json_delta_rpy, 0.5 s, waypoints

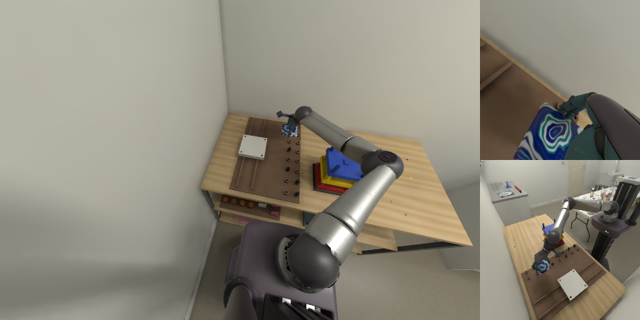R 736 21 107, 1 0 -100, 100 -2 1, 83, tips 15 -2 124, 24 95 125, 6 95 125, -10 41 60, -22 40 54. Base. Camera 13 168 800, 54 12 -84, 21 -98 0

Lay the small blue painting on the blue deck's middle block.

{"arm": {"position": {"x": -109.5, "y": -118.1, "z": 133.8}, "rotation": {"roll": 0.0, "pitch": 0.4, "yaw": 0.1}, "grip": 0.71, "thumb": {"thumb_x": 0.4, "thumb_y": 6.3, "thumb_z": 0.8}, "index": {"index_x": -0.1, "index_y": -4.2, "index_z": 0.6}, "middle": {"middle_x": -0.1, "middle_y": -2.8, "middle_z": 0.0}, "ring": {"ring_x": -0.1, "ring_y": 0.1, "ring_z": -0.1}, "little": {"little_x": 0.5, "little_y": -0.3, "little_z": 0.2}}, "base": {"forward": 0.0, "left": 0.1, "turn_left": 0.0}}
